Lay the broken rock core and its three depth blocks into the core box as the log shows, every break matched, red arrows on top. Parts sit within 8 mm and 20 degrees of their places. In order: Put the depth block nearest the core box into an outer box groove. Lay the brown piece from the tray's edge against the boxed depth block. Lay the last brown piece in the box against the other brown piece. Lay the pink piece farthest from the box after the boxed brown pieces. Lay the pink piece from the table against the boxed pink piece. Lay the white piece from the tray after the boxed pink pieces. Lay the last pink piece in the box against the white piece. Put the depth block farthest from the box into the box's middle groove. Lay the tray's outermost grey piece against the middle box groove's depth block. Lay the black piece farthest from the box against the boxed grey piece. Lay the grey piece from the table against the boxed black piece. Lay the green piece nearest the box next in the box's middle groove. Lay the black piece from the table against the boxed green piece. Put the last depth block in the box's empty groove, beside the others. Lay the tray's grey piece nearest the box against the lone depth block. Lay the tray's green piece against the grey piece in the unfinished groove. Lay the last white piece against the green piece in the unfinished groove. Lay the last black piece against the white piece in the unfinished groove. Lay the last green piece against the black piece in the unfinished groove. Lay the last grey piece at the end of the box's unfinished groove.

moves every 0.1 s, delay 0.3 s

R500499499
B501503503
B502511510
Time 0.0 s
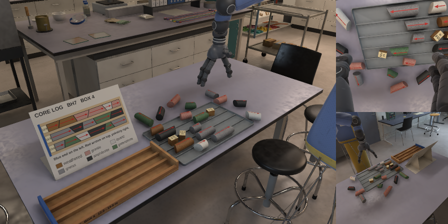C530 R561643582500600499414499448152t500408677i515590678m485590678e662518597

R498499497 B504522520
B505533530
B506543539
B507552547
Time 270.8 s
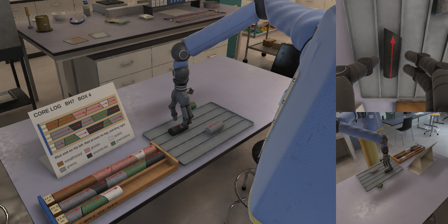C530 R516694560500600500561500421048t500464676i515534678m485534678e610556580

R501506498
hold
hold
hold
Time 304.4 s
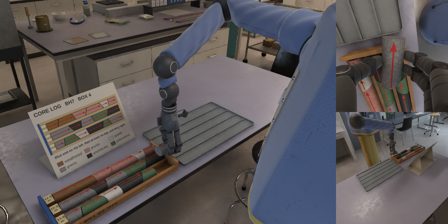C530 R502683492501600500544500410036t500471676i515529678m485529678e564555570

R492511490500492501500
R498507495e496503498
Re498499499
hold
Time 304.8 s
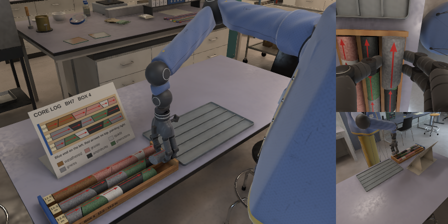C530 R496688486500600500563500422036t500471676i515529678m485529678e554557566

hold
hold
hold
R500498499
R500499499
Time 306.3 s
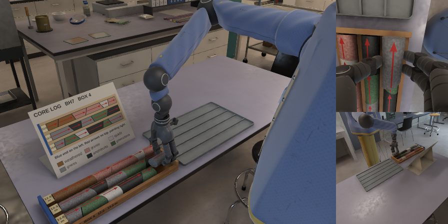C530 R495690486501600507565505424036t500471676i515529678m485529678e547557562

R501501499498500503500e509502506
R502503500496500505500e521506514
R503506500495500506500
R501507500496500505500
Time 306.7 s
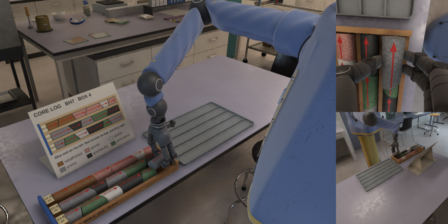C530 R495692485505599510565505424036t500471676i515529678m485529678e539556557

R501509499497500503500
R499508498498500502500
R499506497
R500502498
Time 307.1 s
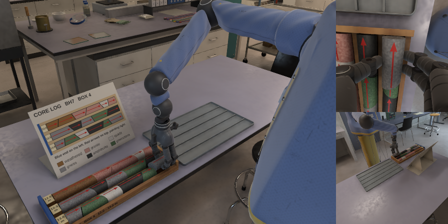C530 R495695485498600504565505424036t500471676i515529678m485529678e547559562

hold
R501498499
hold
hold
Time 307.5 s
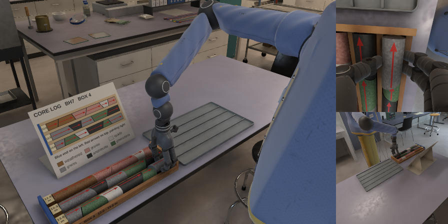C530 R495698485497600503565504424036t500471676i515529678m485529678e549562563

hold
R501498499t500515495i500487496m500487496
Rt500499500i500499500m500499500
Rt500499500i500501500m500501500
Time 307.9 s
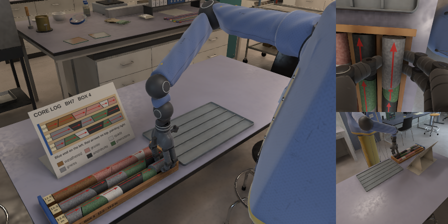C530 R495698485497600503565504424036t500471676i515529678m485529678e549562563

Rt500498500i500503500m500503500
Rt500497500i500504500m500504500
Rt500495500
R500499499
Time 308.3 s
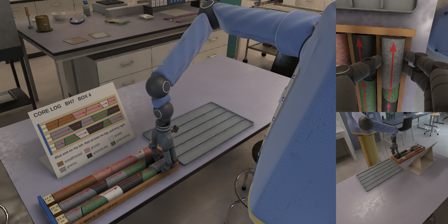C530 R495698485497600503565504424039t500469677i515531678m485531678e549562563

Rt500495500
Ri500501500
Rt500494501
Rt500494501
R500498499
R500492499t500493501
R499482500
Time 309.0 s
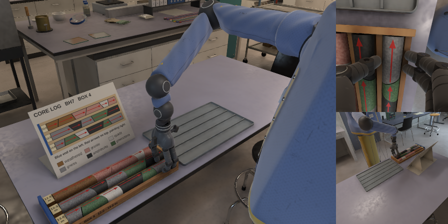C530 R495698485497600503565504424045t500467676i515534678m485534678e549562563

R500470500t500495501e505479503
R500458499t500501500e505472502
R502451495t500503500e505469501
R506450491e506468501
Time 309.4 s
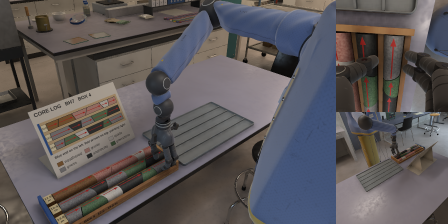C530 R495694485497600503565504424051t500461677i515534678m485534678e550560564

R513456483
R520461475
R523469471
R524476470e486471487
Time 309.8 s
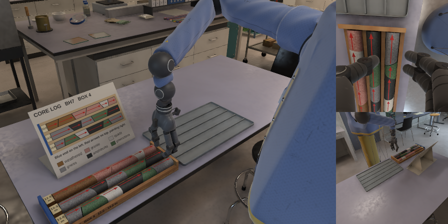C530 R496674483496600503565505424049t500463677i515534678m485534678e552547564

R521483474e485467485
R516487479e490477490
R510492487
hold
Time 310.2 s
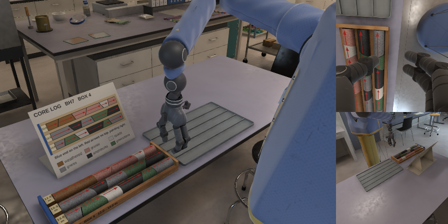C530 R506663472496600503565505424048t500463677i515534678m485534678e548537561

hold
hold
hold
hold
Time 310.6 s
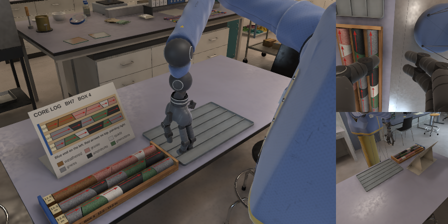C530 R509660468497600503565505424048t500463677i515534678m485534678e545530558

hold
R501499497
hold
hold
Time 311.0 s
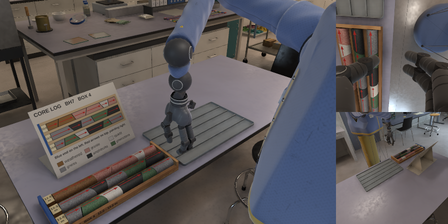C530 R509660468497600503565504424048t500463677i515534678m485534678e544530558

hold
hold
hold
hold
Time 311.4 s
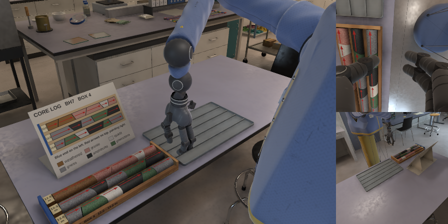C530 R509660468497600503565504424048t500463677i515534678m485534678e544530557

hold
hold
hold
hold
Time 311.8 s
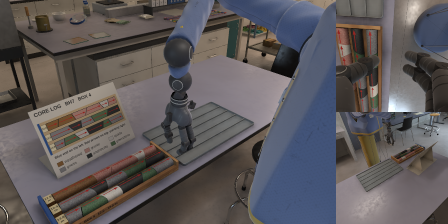C530 R509660468497600503565504424048t500463677i515534678m485534678e544530557

hold
hold
hold
hold
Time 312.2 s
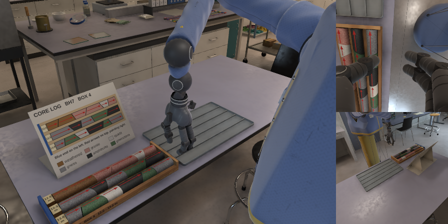C530 R509660468497600503565504424048t500463677i515534678m485534678e544530557

done
